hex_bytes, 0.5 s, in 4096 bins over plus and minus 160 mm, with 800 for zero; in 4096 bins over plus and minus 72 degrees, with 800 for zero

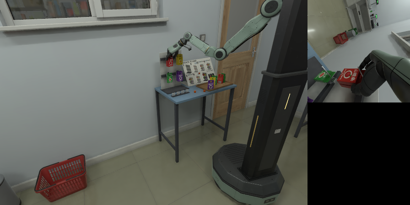R 148 269 1586, -27 79 55, -90 0 -44, 34, tips 18 20 148, 19 92 150, 8 54 76, -14 52 67. Base. Camera 622, -3 43 90, 100 8 0

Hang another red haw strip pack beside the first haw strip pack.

7F88017FC800800800AD37F876E8137F1896811800800800800800800800800800
